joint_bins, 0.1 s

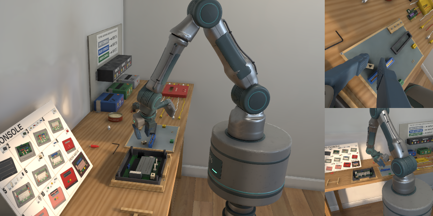R joints -2 29 125 -51 42 -62, 450 -118 49, -5 -53 -85, -95 -24 21, 27. Torso joints 130. Base. Camera 680 1176 660, -21 -91 -35, -98 21 4

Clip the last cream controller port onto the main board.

128 130 128 126 127 129 76 128 128 128 128
